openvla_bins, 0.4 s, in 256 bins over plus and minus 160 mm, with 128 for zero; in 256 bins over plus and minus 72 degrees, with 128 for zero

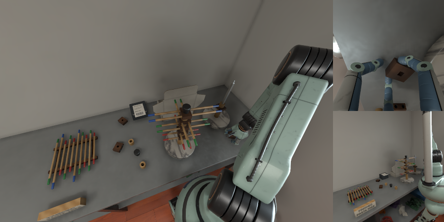R 441 180 822, 2 57 82, 17 -81 56, 41, tips 0 -22 147, 29 17 147, -26 15 146. Base. Head -22 50. Camera 766, 0 -64 -77

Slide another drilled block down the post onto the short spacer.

128 128 128 128 128 128 64 128 133 128 128 128 128 128 128 128 128 128 128 128 128
